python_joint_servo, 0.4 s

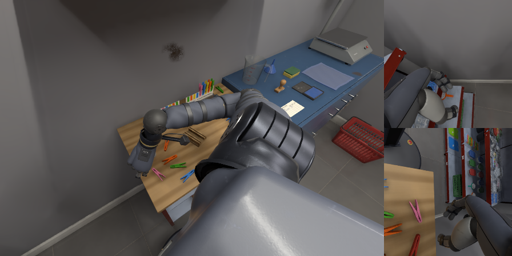R joints 18 60 -39 131 62 -67 -64, 382 -201 110, 46 -14 -88, -27 92 -29, 38, tips 15 20 125, 24 72 125, 7 73 125, -10 40 66, -21 40 59. L joints 53 67 -55 111 48 -71 53, 551 350 211, 0 0 -100, -98 -19 0, 36, tips 15 -21 124, 24 -72 125, 6 -73 125, -10 -40 66, -21 -39 60. Torso joints 810. Base. Head -58 52. Camera 90 -64 665, 33 -53 -79, -85 -53 0
right.servo_j([0.306, 1.044, -0.679, 2.288, 1.086, -1.178, -1.121])
right.gripper.move(0.038)
right.move_thumb(0.015, 0.020, 0.125)
right.move_index(0.024, 0.072, 0.125)
right.move_middle(0.007, 0.073, 0.125)
right.move_ring(-0.010, 0.040, 0.066)
right.move_little(-0.021, 0.040, 0.059)
left.servo_j([0.926, 1.173, -0.960, 1.932, 0.845, -1.244, 0.932])
left.gripper.move(0.036)
left.move_thumb(0.015, -0.021, 0.124)
left.move_index(0.024, -0.072, 0.125)
left.move_middle(0.006, -0.073, 0.125)
left.move_ring(-0.010, -0.040, 0.066)
left.move_little(-0.021, -0.039, 0.060)
torso.move(0.810)
base.move(0.000, 0.000, 0.000)
head.move(-1.015, 0.903)

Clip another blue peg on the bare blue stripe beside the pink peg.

right.servo_j([0.385, 1.034, -0.808, 2.196, 1.469, -1.478, -1.598])
right.move_thumb(0.015, 0.019, 0.125)
right.move_little(-0.021, 0.040, 0.060)
left.servo_j([0.929, 1.173, -0.958, 1.933, 0.848, -1.248, 0.931])
left.move_ring(-0.010, -0.041, 0.066)
left.move_little(-0.021, -0.040, 0.060)
torso.move(0.808)
